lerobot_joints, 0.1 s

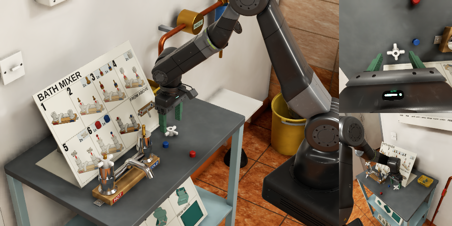R joints -27 41 90 0 49 17, 518 164 46, 0 0 -100, -18 98 0, 75. Torso joints 470. Base. Camera -501 1161 1046, 59 -58 -56, -70 -72 0
{"j1.pos": -27.4, "j2.pos": 41.1, "j3.pos": 90.4, "j4.pos": -0.1, "j5.pos": 48.6, "j6.pos": 16.9, "grip.pos": 68, "t1.pos": 469.6, "forward.pos": 0.0, "left.pos": 0.0, "turn_left.pos": 0.0}

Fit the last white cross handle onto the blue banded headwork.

{"j1.pos": -27.5, "j2.pos": 42.8, "j3.pos": 90.9, "j4.pos": -0.1, "j5.pos": 46.5, "j6.pos": 17.1, "grip.pos": 68, "t1.pos": 469.6, "forward.pos": -0.1, "left.pos": 0.0, "turn_left.pos": 0.0}
